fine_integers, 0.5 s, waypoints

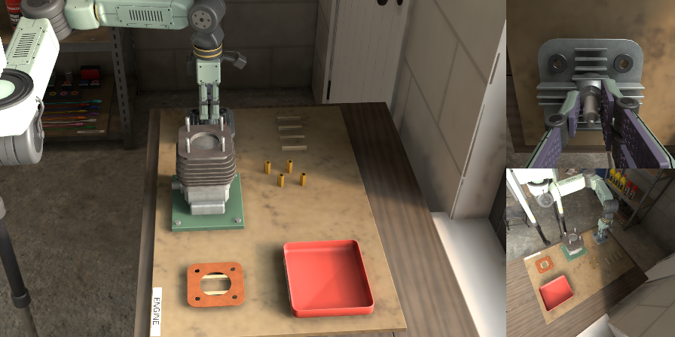R 604 275 94, 0 -1 -100, 0 -100 1, 20. Base. Camera 593 -1036 1005, 7 76 -64, 100 -7 2
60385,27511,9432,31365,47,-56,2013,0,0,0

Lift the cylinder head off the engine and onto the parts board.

60415,27462,7254,31354,27,-27,11,-1,-1,1
